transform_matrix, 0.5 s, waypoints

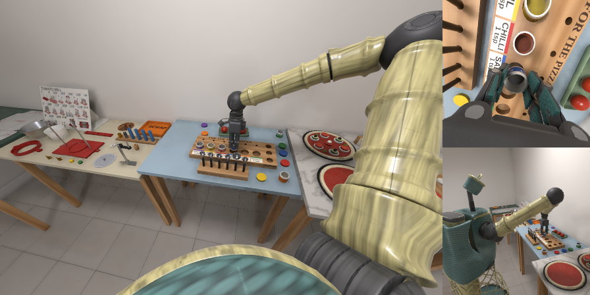R 659 -347 88, 0 0 -100, 82 -57 0, 40. Base. Head -24 41. Camera 127 -34 591, 69 -31 -66, -41 -91 0
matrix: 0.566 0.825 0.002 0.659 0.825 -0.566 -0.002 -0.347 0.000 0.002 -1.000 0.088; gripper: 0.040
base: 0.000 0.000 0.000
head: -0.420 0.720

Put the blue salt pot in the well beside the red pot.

matrix: 0.566 0.824 0.001 0.657 0.824 -0.566 0.005 -0.343 0.004 -0.002 -1.000 0.080; gripper: 0.035
